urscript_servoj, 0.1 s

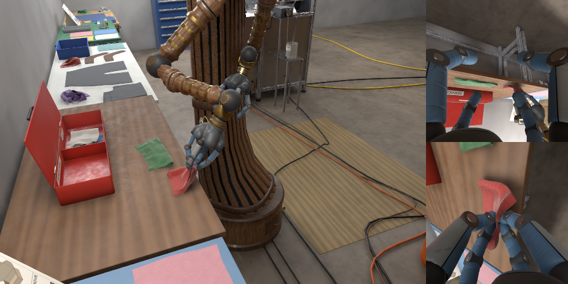R joints -31 -50 55 121 9 -104 -19, 104 -679 919, -38 -41 -83, 92 -4 -39, 5, tips 0 -12 180, 12 3 182, 1 13 182, -11 -3 180. L joints -32 -20 -45 126 4 -80 -76, 56 -262 959, -13 -58 -81, 81 41 -42, 99, tips 0 60 179, 59 0 179, 0 -59 179, -60 0 179. Torso joints 531. Base. Camera 654 -1505 1599, -42 75 -51, 88 47 -3
servoj([-0.5427, -0.8750, 0.9627, 2.1185, 0.1553, -1.8086, -0.3363]) # right
rq_move(249) # right
set_thumb([0.000, -0.012, 0.180]) # right
set_index([0.012, 0.003, 0.182]) # right
set_middle([0.001, 0.013, 0.182]) # right
set_ring([-0.011, -0.003, 0.180]) # right
servoj([-0.5501, -0.3445, -0.7809, 2.1958, 0.0785, -1.3945, -1.3312]) # left
rq_move(125) # left
set_thumb([0.000, 0.060, 0.179]) # left
set_index([0.059, 0.000, 0.179]) # left
set_middle([0.000, -0.059, 0.179]) # left
set_ring([-0.060, 0.000, 0.179]) # left
set_torso([0.531])
set_base([0.000, 0.000, 0.0000])

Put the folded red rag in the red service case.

servoj([-0.5261, -0.8840, 0.9940, 2.1298, 0.2027, -1.7960, -0.3655]) # right
rq_move(255) # right
set_thumb([0.000, 0.003, 0.171]) # right
set_index([-0.011, 0.000, 0.168]) # right
set_middle([0.000, -0.011, 0.167]) # right
set_ring([0.009, 0.000, 0.168]) # right
set_index([0.060, 0.000, 0.179]) # left
set_middle([0.000, -0.060, 0.179]) # left
set_base([0.000, 0.000, 0.0001])
